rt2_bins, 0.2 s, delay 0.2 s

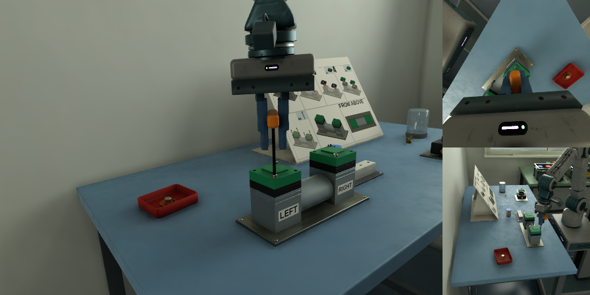R 381 258 157, 0 -1 -100, 67 75 -1, 15. Base. Camera 44 563 275, 82 -51 -26, -55 -83 -6

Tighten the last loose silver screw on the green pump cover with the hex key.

0 128 128 128 128 127 42 255 128 128 128
